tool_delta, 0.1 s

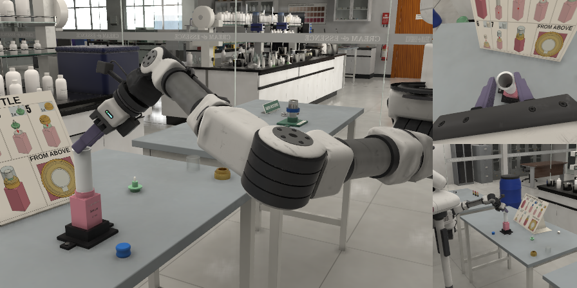R -263 224 875, -73 67 12, 17 1 99, 37. Base. Camera 428, 0 25 97, 100 0 0

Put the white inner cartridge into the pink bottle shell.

R485500514500499500490
